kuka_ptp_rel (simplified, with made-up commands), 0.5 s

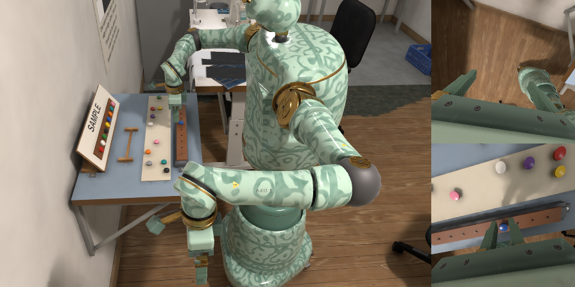R joints 77 44 -81 122 112 -114 116, 394 -164 911, 0 0 -100, -3 -100 0, 24. L joints 31 101 -20 100 137 -111 43, 364 546 1057, 0 0 -100, 0 -100 0, 110. Torso joints 315. Base. Camera 400 966 1712, -11 -76 -64, -99 12 3

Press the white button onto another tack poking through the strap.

R: PTP_REL {A1 -1.07, A2 -5.42, A3 4.68, A4 -22.33, A5 -1.98, A6 0.81, A7 -18.22}
R: GRIP(28.5)
L: PTP_REL {A1 0.38, A2 0.22, A3 -0.66, A4 0.15, A5 -0.10, A6 0.45, A7 -0.28}
